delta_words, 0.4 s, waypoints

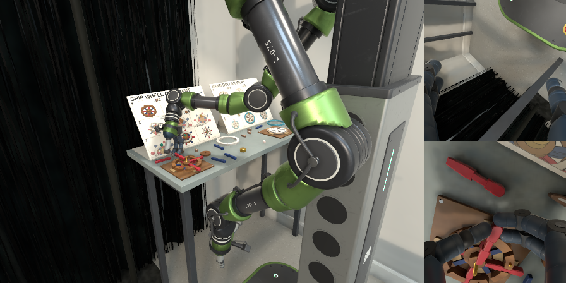R -176 399 916, 2 100 0, 34 -1 94, 5, tips 0 -13 129, 12 7 130, -12 12 131. L 36 607 632, 22 72 66, -41 68 -61, 126, tips 0 75 145, 12 -74 147, -12 -74 147. Base. Camera 1225, -1 35 94, 100 4 0

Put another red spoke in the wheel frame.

R right 1 down 10 tipaway 0 close 3t500502499i500500500m500497498 L right 0 tipaway 0 B500500500
